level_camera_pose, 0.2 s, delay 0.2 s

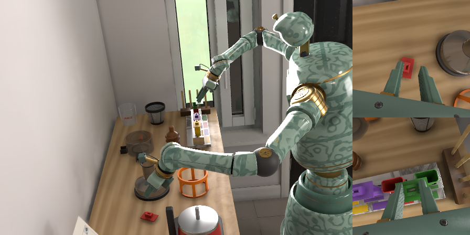R 21 893 1914, -56 83 0, 0 0 100, 25. L -191 911 1215, -50 83 25, 46 0 89, 27. Base. Camera 1040, -5 46 89, 99 10 0
R505723728444583500500500600025 L452728554450583525546500589027 B500500500

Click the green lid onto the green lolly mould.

R503724731444583500500500600017
